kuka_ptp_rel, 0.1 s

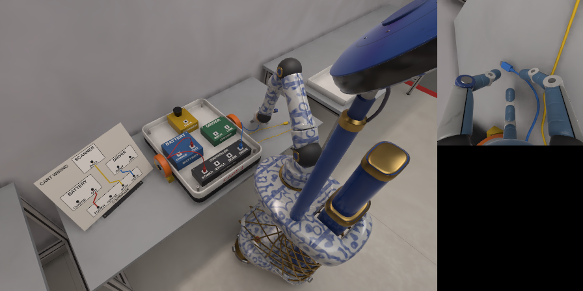R joints 22 43 4 129 -147 38 -9, 508 -225 790, 50 -48 -72, -50 52 -69, 38, tips 0 -27 147, 23 13 147, -23 14 147. Torso joints 503. Base. Camera -183 661 1824, 50 -41 -76, -63 -78 1

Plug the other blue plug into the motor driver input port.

PTP_REL {A1 2.29, A2 0.13, A3 0.80, A4 0.56, A5 -4.56, A6 0.68, A7 -0.17}
GRIP(37.7)
